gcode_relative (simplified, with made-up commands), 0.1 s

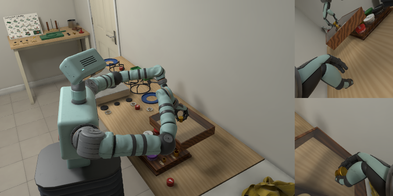R 544 43 159, 1 -1 -100, 100 3 1, 15, tips 13 23 104, 21 50 105, 6 51 105. L 559 359 88, 0 0 -100, -34 94 0, 27, tips 13 -19 105, 20 -59 105, 5 -59 105. Base. Camera 117 -1016 969, 19 84 -51, 97 -25 -4

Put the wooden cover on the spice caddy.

T1 G91 G1 X-17.0 Y-5.0 Z0.2 A-0.2 B0.2 C0.3 S0.2
T2 G91 G1 X0.0 Y0.0 Z0.0 A0.0 B0.0 C0.0 S27.1
